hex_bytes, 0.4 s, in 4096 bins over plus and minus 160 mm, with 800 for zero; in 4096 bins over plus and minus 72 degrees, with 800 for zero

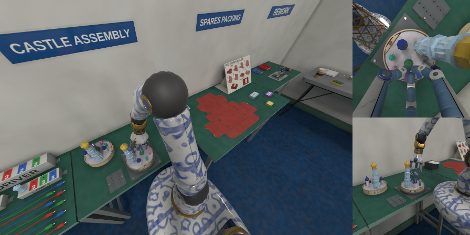R -214 632 339, -17 98 -12, -70 -4 72, 4, tips 0 -10 147, 8 5 146, -8 5 146. Base. Camera 739, 0 73 68, 100 0 0

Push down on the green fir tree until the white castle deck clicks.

7EF7EC8BE800800800F83800800800800800800800800800800800800
